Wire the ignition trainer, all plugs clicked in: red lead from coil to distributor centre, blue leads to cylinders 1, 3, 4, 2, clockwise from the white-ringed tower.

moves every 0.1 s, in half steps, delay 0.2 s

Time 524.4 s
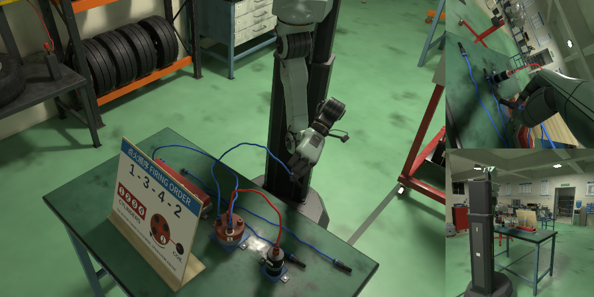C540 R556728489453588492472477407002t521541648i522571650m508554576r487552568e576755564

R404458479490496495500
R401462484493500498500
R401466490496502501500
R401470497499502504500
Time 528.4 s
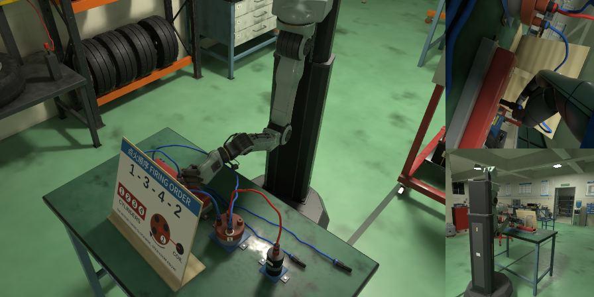C540 R459749508406530514484497401002t520541648i522571650m508554576r487552568e561763595

R500510500
R500510500
R500510500
R500512500
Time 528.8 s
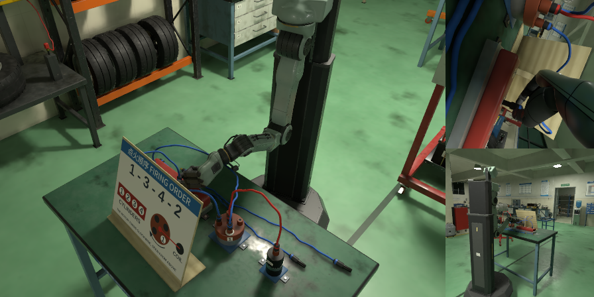C540 R459751508406530514484497401002t519541648i522571650m508554576r487552568e562763596

R498514501
R498516501
R498516501
hold
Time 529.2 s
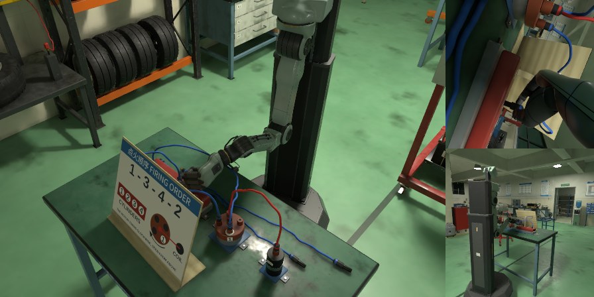C540 R460752508406530514484496401002t518541648i521571650m508554576r487552568e562763597

Rt505527489
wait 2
R500506500
R500502500t506525491i505474489
R499500498t502513496i502487495
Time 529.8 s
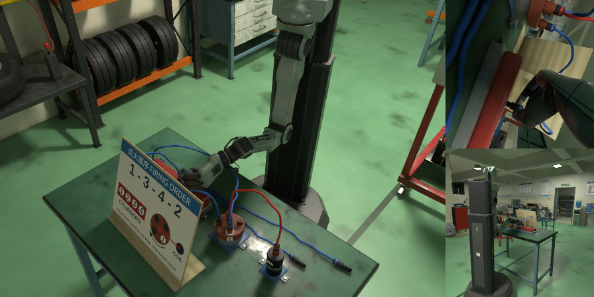C540 R460753509405530514484496401002t519541648i521571650m508554576r487552568e562764597

Rt499500500i501500500
Rt499500500i500501500
Rt500500499i500501500
Rt500500499
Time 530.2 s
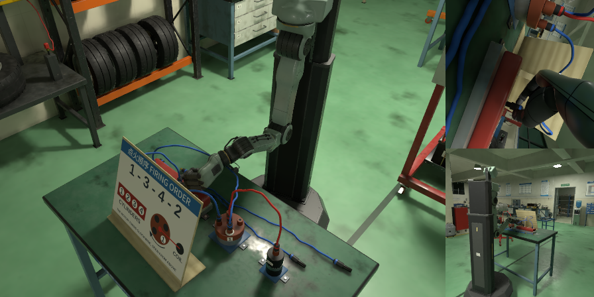C540 R460753508406530514484497401005t518539648i522573650m508554576r487552568e562764597

R500500500t501500500i500501500
Rt500498500i499503500
hold
R498498501499500490500i500501500
R496494501497500476500
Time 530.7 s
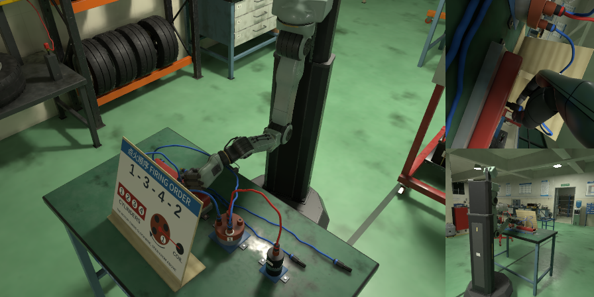C540 R460753508406530514484497401009t518537648i521575650m508554576r487552568e562763597

R494492500494500468500t501500500m500499505r500498504
R494494500496500466500i500501500r500499506
R494492502495500464500r500499506
R494492500495500464500m500500503r500499506
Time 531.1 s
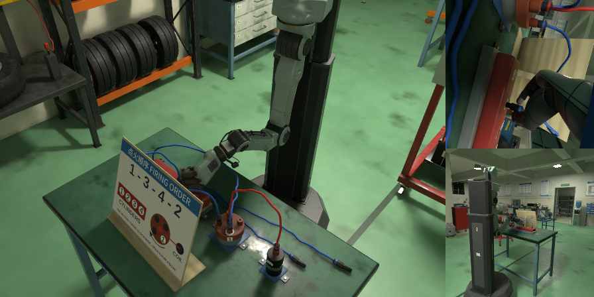C540 R459753509414549513484498401009t519536648i521576650m508553579r487550571e557762591

R492492500496500466500
R492494500496500466500t500499501i499501500m500500509r500499505
R494494500495500464500i499500500
R494494502495500464500t501505499i500495499m499500505r500500501
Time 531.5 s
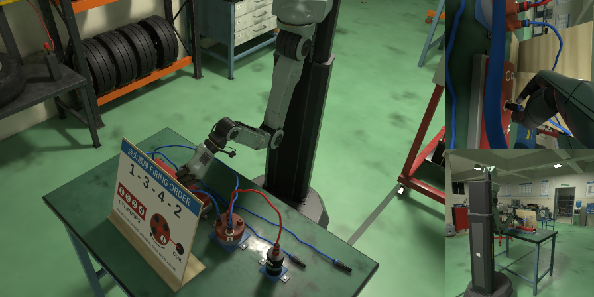C540 R458752509430571511484499401009t519536648i521577650m508552584r487549578e547759583

R494496502496500474500t502513497i502487497m500500497r500500497
Rt500501500i500500501m500500501r500500501
Rt500501500i500501500m500500501r500500501
R500500500500500500500t501506499i501496499m500500499r500500499
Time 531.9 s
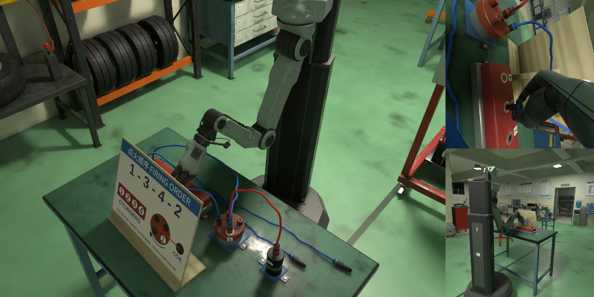C540 R458752509444583509484499401004t519539648i521572649m508552587r487549578e540756579

R500500500t501516495i502486495m500500496r500500496
Rt503525491i504477491
Rt503528489i504475489m500500496r500500497
Rm500500496r500500497
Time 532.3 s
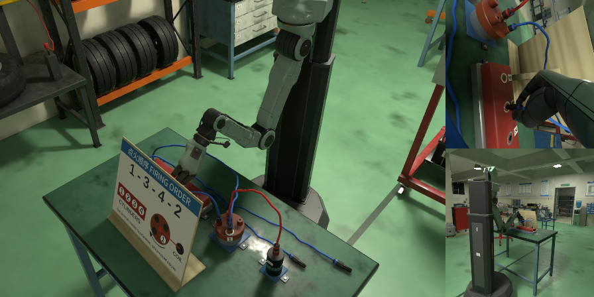C540 R458752509444583509484500401002t519540648i522571649m508552586r487549576e540756579

R500500500m500500496r500500497
R500502500t504528490i505475490m500500496r500501497
R500508500m500500496r500501497
R501514502
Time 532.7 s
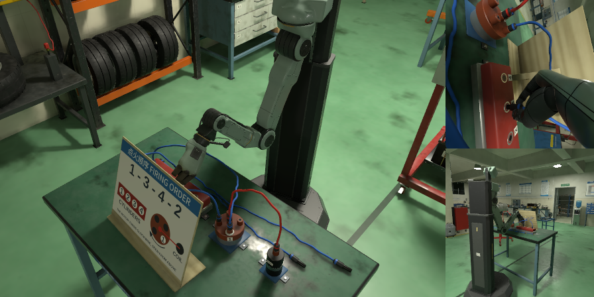C540 R458752509444582508484499401002t519541648i523571649m508553581r487549572e540756580

R501522504t504528489i496475489m500501497r500501497
R499528504
R497530505
R489530505t511529489m500501499r500501499
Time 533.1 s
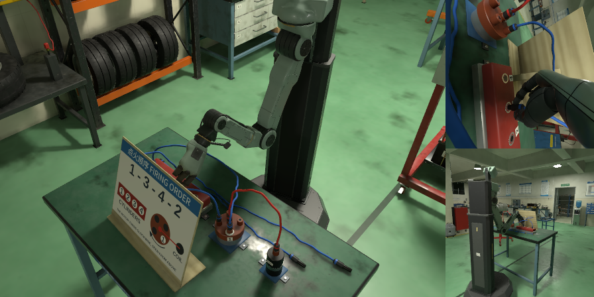C540 R459754509444582508484498401001t512541647i522569649m508553577r487551569e541757581

R490532507
R488536508
R488538508
R488530510
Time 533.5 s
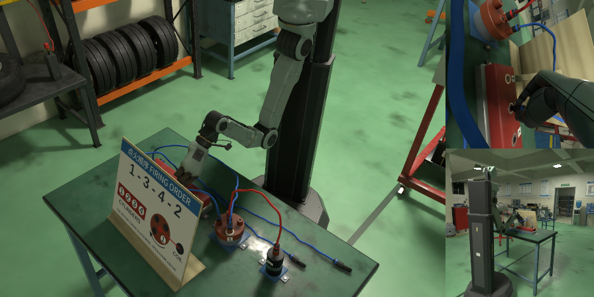C540 R459756509444582507485498401001t512541647i522569649m508554576r487552568e542758582

hold
R490524507
hold
hold
R491518505
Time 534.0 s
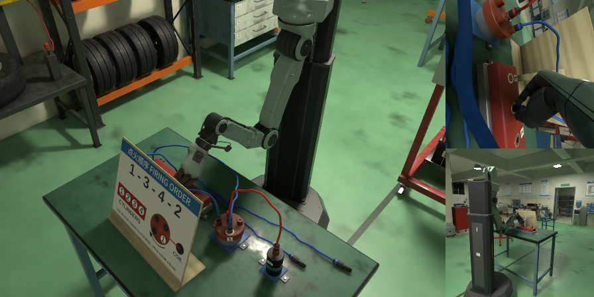C540 R459757509443582507485498401001t512541647i522569649m508554576r487552568e543758583

R495512504
R496504501
R500498500
R500492500
R498488501502500499500
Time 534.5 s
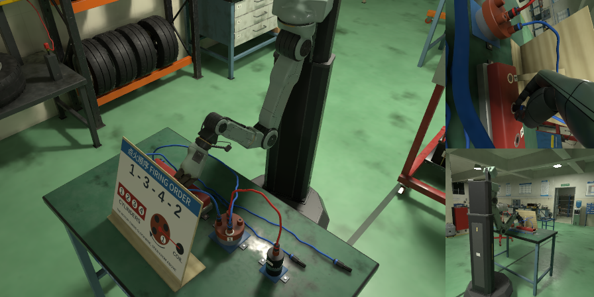C540 R459757509444583508484499401002t513541647i522569649m508554576r487552568e542758582

R498488501t507523493i502481493r500500499
Ri503480492
Rt506526490i503477490
Rt506529488i504474488
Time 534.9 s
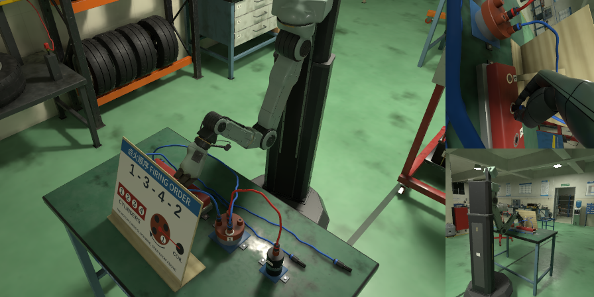C540 R459756509445583509484500401002t515541648i522570649m508554576r487552567e542757581

R500494500
R500504500t506529489
R502518501t506529489i500473488
R504524501
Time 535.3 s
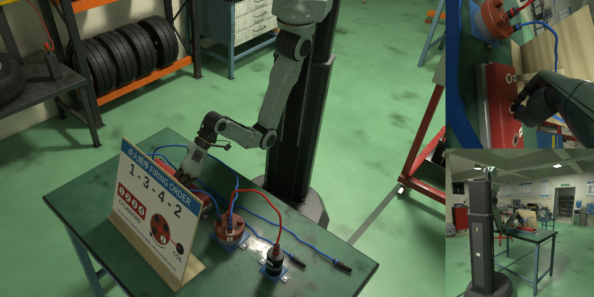C540 R459755509444583509484500401001t517542648i527569650m508554576r487552567e542757581

R500524500t508528490r500500501
R496516501t509520493i501482492m500499503r500499503
R496508501t508508498i499495498m500498509r500497507
R496502501t507495501i498508501m500499508r500498507
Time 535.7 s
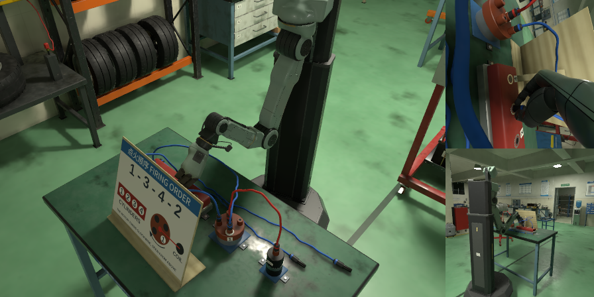C540 R460757509444582508484499401000t512542648i524567649m508554576r487552567e543758582

R498498501t507498501i497506502m500499509r500499507
R502486499t505495501i497510502m499500507r500499507
R512472498t502492500i497509500m500499504
R524458497t500493500i499506499m500500502
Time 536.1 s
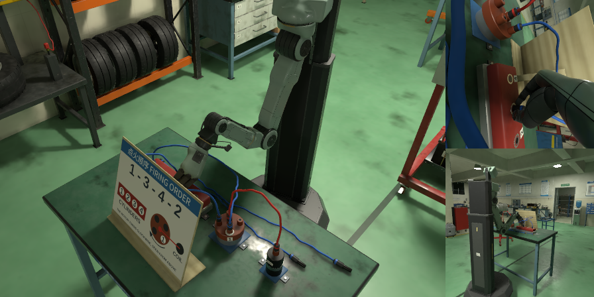C540 R459756509444583509484500401006t519538649i522574650m508552587r487549576e542757581

R532448496t499496500
R540444494
R540448494
R526470496
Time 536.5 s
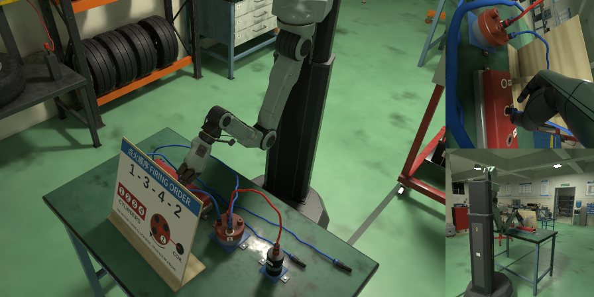C540 R465746508444583508484499401016t520531649i520581650m508552590r487548580e540756577

Rt500501500
hold
hold
R516476499499502498500t500498500i500502501
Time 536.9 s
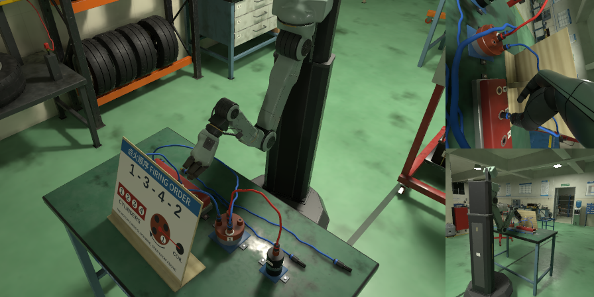C540 R470740507444583509484500401016t520531649i520581650m508552590r487548580e540755575

R536454495497502497500t500497500i500503500
R557450483495504497500
R574456469493508498500
R583460458485514500500i499501500
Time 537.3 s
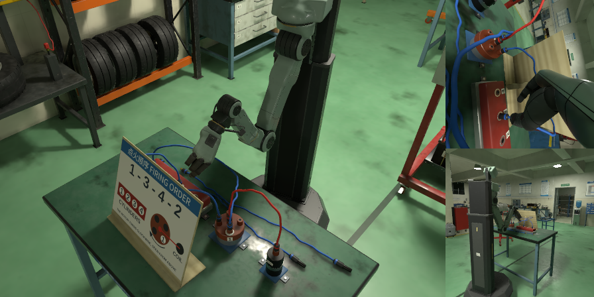C540 R475734507446584508483498401019t519529649i520583650m508552590r487548580e540753570

R588466452480518504500
R588474452476522505500
R587480455473522506500
R586486453472520504500
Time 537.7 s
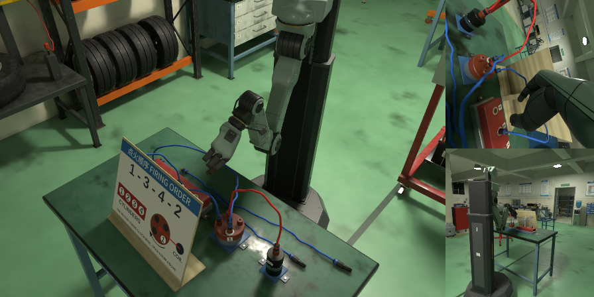C540 R493726497445584504472486405020t520529649i520584650m508552590r487548580e550754564

R587492448473518500500
R588502446475512495500
R588508446479506487500
R584516447483500480500
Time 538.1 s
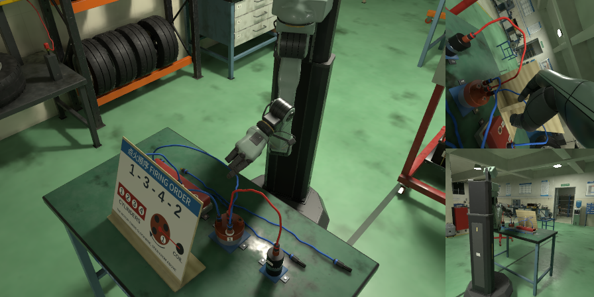C540 R513723486444583495458466416020t520529649i520584650m508552590r487548580e563755564

R580522448486498473500
R577526449488496466500
R573528453491494463500
R568532454493492462500
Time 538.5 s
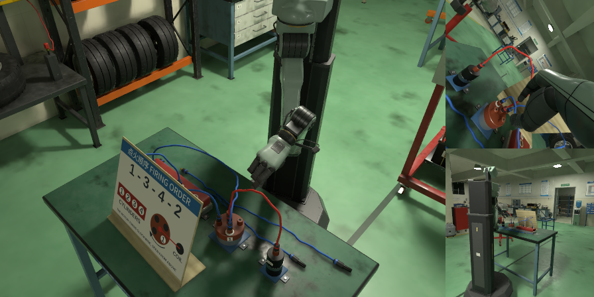C540 R532727474459590485451464421020t520529649i520584650m508552590r487548580e568754561

R566536455493494462500
R564538455495496464500
R563540454497496463500
R567542452497496461500
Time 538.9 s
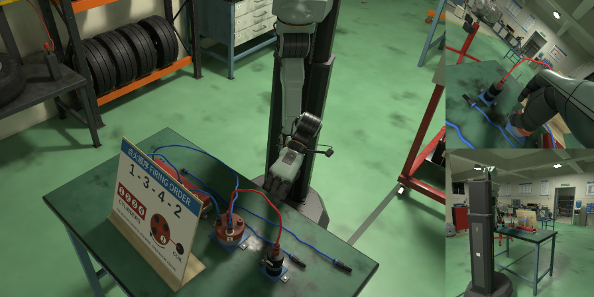C540 R549735463485597479445474420020t520529649i520584650m508552590r487548580e569752558

R568544450497498463500
R570548449498500467500
R571550451499500469500
R568550454498502473500
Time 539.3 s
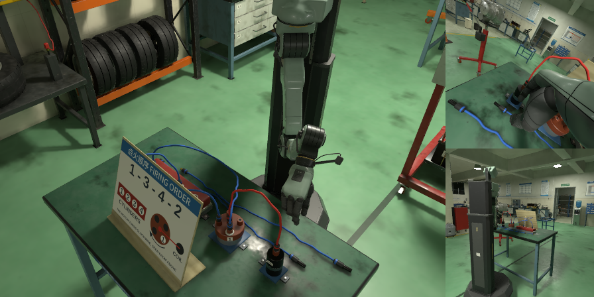C540 R565745452512597478441489420020t520529649i520584650m508552590r487548580e571751556

R560548457496504480500
R552546463495504485500
R542544473495504489500
R528544481496502493500
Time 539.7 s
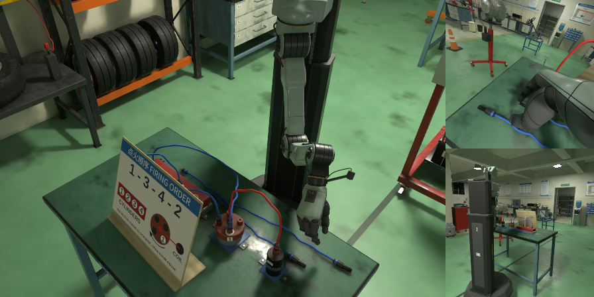C540 R581756442529593477439499421020t520529649i520584650m508552590r487548580e574750555

R515540489496502495500
R505522494
hold
hold
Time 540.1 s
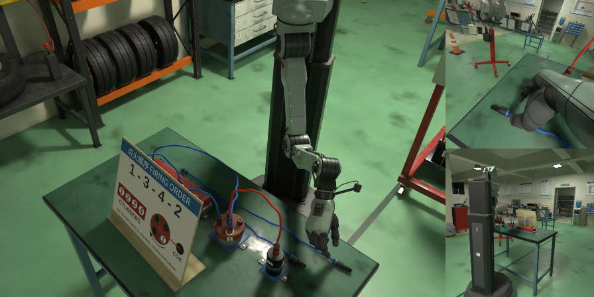C540 R587764439533591474437501422020t520529649i520584650m508552590r487548580e575751557

hold
R512520490t500499500i500501500
R523536480500502500500t500502500i500499500
R523536480i500499500
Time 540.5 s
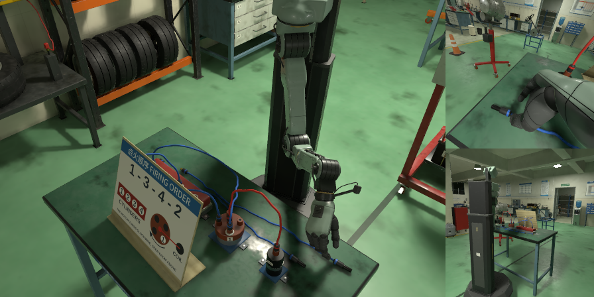C540 R587766438533591474437500422020t520528649i520584650m508552590r487548580e575751557

R517528487t501508499i501494499m500500498r500501498
R508522493498500501500t500503500i500498500m500501500r500501500
R503516497
R501514498t500507498i501493499m500500499r500500499
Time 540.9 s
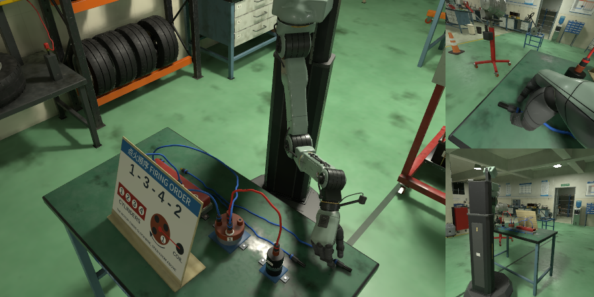C540 R591773434533591473436500423013t520534648i520581649m508552589r487549579e576751556

R502512499t500499500i500500501m499500500r500499500
Rt499500500i499500500
R500506500t498495501i499502500m500500501
Rt498495501i499501500
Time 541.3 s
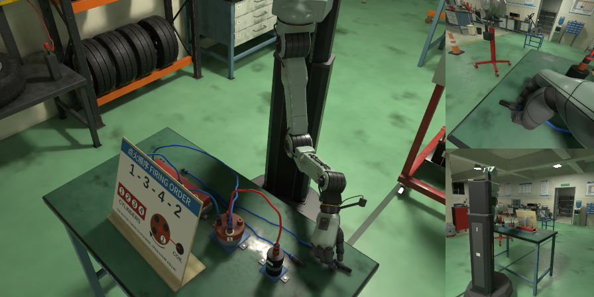C540 R592775434533590473436500423010t521536648i521579650m508553589r487548579e576751557

Rt498494501
Rt499498501
Rt499502501i500497501
Ri501496500
Rt499503500i501494500
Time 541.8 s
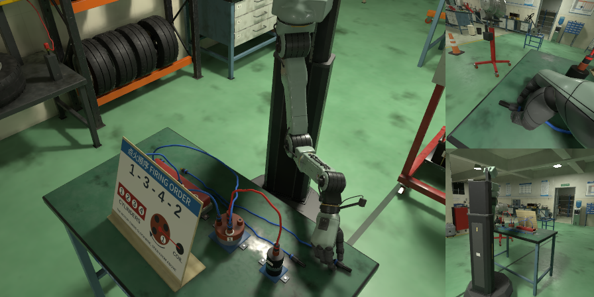C540 R592774434533590473436500423011t521535648i520580650m508552589r487548580e576751556

Rt499505500i501493500
hold
Rt499505500i501494500
Rt499506498i500494498
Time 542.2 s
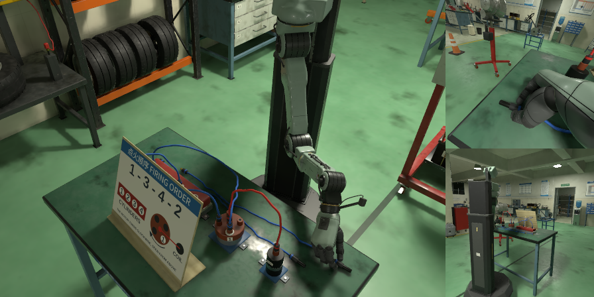C540 R592774434533590473436500423006t521538649i521573651m508552589r487548580e576751556

Rt500517494i502484494m500500497r500501497
Rt502528489i505474489m500500496r500500496
Rt502531487i505472487
Rt502530488i501472487m500500496r500500497
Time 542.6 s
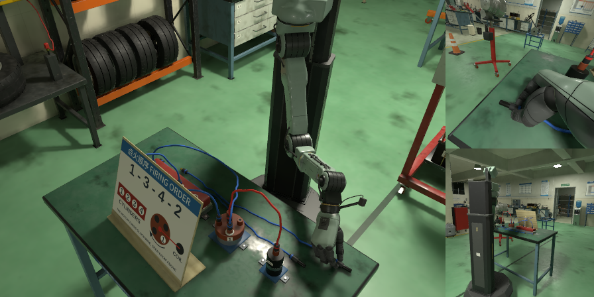C540 R592774434533590473436500423003t521539649i522570650m508553588r487549578e576751556

Rt504528489i495472486m500500496r500500497
Rt507527489m500500496r500500497
Rt507528489i504471487m500500496r500501497
Rm500500496r500501497
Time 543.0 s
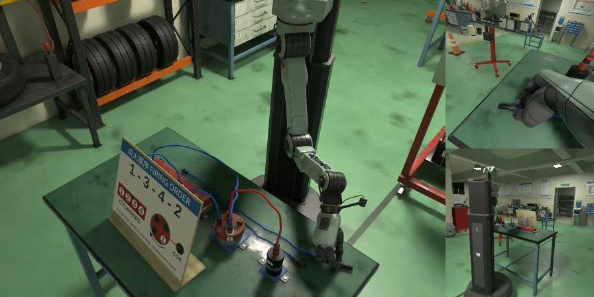C540 R592774434533590473436500423001t518542648i523570650m508553583r487548574e576751556

hold
Rm500501497r500501497
hold
R499504502
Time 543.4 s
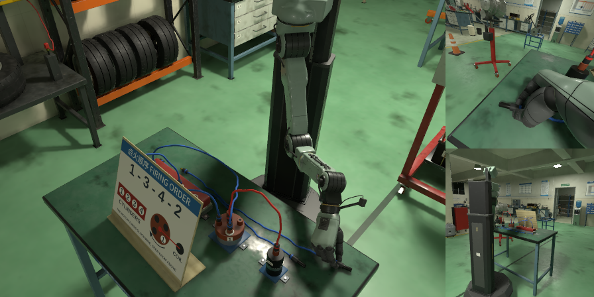C540 R592774434533590472436500423001t519541648i521570650m508553578r487549570e576751556

R495480506501498502500m500501499r500502499
R486450510501496504500
R469430522501494502500t506526490i505474489m500500499
R450426536501490498500t506523492i504477491
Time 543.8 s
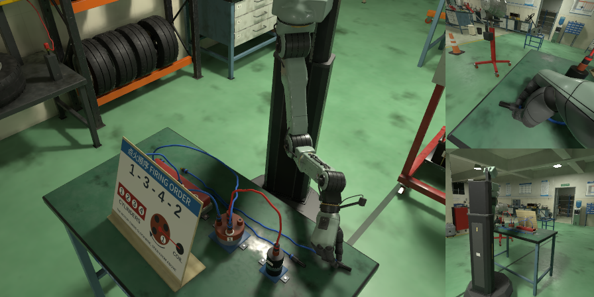C540 R591771435532591473437499422002t519541648i521570650m508554576r487551568e576751556

R436428545505488488500t506526490i505474489
R429434547506486477500t505529489i506471487
R427440547503486470500
R427444547502488466500
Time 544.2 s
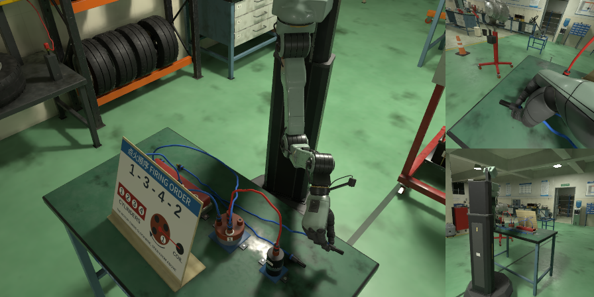C540 R580755443539589477443503418002t522541648i521570650m508554576r487552568e568751556

R429448547502488464500
R430448546502488464500
R429446549500492465500
R428442551498494465500
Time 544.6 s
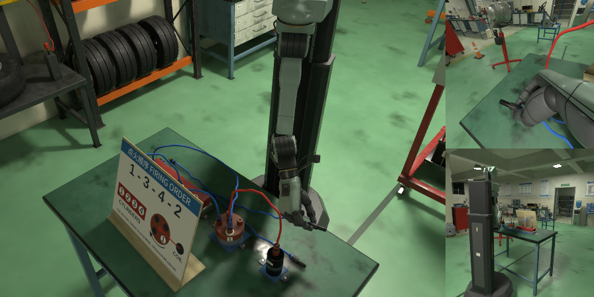C540 R565743453562576482453517413002t522541648i521570650m508554576r487552568e555751557

R431438555498494471500
R435434553499496477500
R439430554498498488500
R441426554496500495500
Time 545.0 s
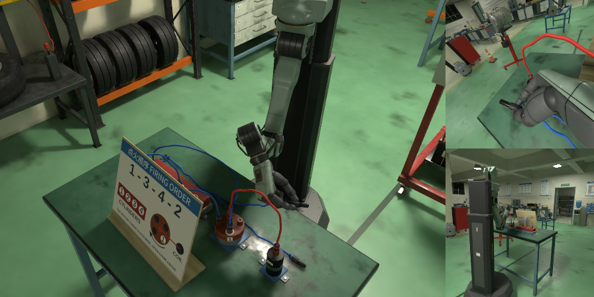C540 R551729465578560483462525411002t522541648i521570650m508554576r487552568e543749559

R444424555489504499500
R446420556482506503500
R452418556478504505500t503529489
R456416555477504507500
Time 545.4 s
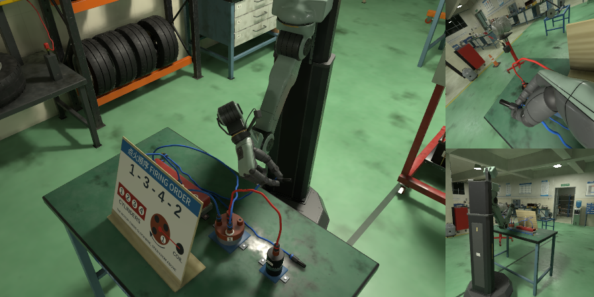C540 R538713476579557477460521411002t522541648i521570650m508554576r487552568e533746560

R458416555478502509500
R458414555478500509500
R461412552478498511500
R463412551477496513500
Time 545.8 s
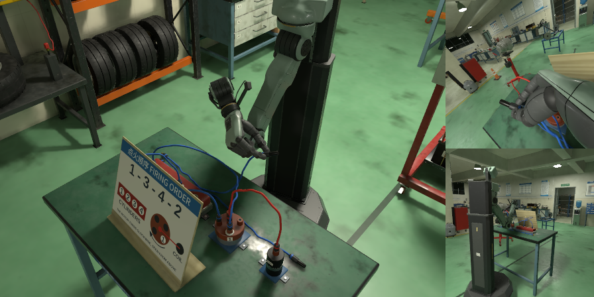C540 R528695488575556465456502410002t521541648i521570650m508554576r487552568e522742563

R463412551477496515500
R464412553480496517500
R466412552482496516500
R465412550482496518500
